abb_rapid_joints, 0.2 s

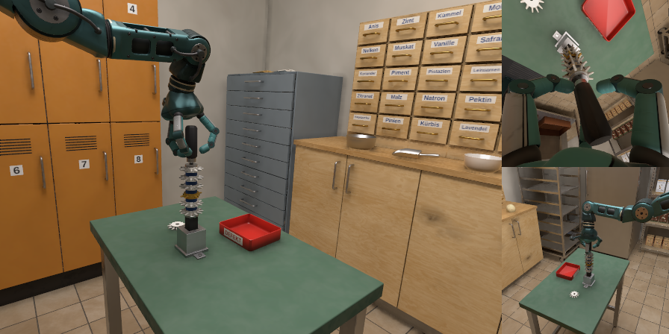R joints -1 54 38 22 -98 75, 640 8 246, 9 -29 -95, 29 -91 30, 37, tips 0 -28 136, 23 13 136, -23 13 136. Torso joints 812. Base. Camera 324 -637 391, 59 77 -23, 80 -60 4
MoveAbsJ [-1.0,54.0,38.0,21.7,-98.2,75.5], vmax, fine, tool0;
g_MoveTo 37.5;
Set_thumb [0.0,-27.6,136.3];
Set_index [23.3,13.4,136.4];
Set_middle [-23.1,13.3,136.0];
Set_torso [811.6];
Set_base [0.0,0.0,0.0];

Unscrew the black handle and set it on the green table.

MoveAbsJ [-1.0,53.0,40.0,21.9,-87.8,103.5], vmax, fine, tool0;
g_MoveTo 37.9;
Set_thumb [0.0,-27.5,136.3];
Set_index [23.4,14.0,136.6];
Set_middle [-22.6,12.9,135.7];
Set_base [0.1,0.0,0.0];
